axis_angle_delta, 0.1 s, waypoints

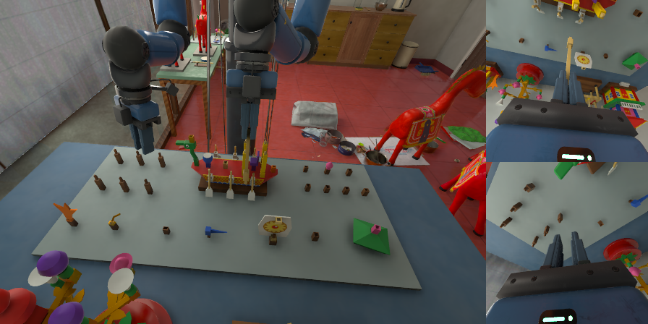R 464 -214 200, 12 -8 -99, 52 85 0, 20. L 488 47 284, 34 2 -94, -4 100 0, 6. Base. Camera 869 53 560, -72 -3 -69, -7 100 4

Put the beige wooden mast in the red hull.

right position: 1.8 -2.4 -0.6; rotation: 0.02 0.04 -1.00 8.7
left position: -1.3 -2.1 0.7; rotation: -0.07 0.02 1.00 3.7; gripper: 0.0
base: -0.1 0.1 0.0
